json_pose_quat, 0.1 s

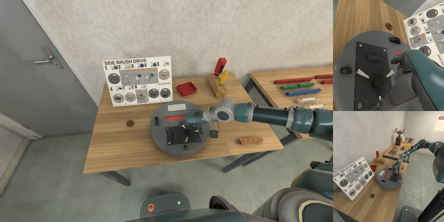R 420 -178 908, 1 0 -100, 52 86 1, 71, tips 15 -12 123, 15 105 124, 6 44 74, -10 40 64, -21 38 58. Base. Camera 125 -15 1490, 58 -8 -81, -14 -99 0
{"arm": {"position": [0.420, -0.178, 0.908], "rotation": [0.003, 0.268, 0.963, 0.002], "gripper": 0.071, "thumb": [0.015, -0.012, 0.123], "index": [0.015, 0.105, 0.124], "middle": [0.006, 0.044, 0.074], "ring": [-0.010, 0.040, 0.064], "little": [-0.021, 0.038, 0.058]}, "base": [0.000, 0.000, 0.000]}

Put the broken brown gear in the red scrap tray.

{"arm": {"gripper": 0.073, "thumb": [0.015, -0.014, 0.123], "index": [0.015, 0.106, 0.124], "ring": [-0.010, 0.040, 0.066], "little": [-0.021, 0.039, 0.058]}, "base": [0.000, 0.000, 0.001]}
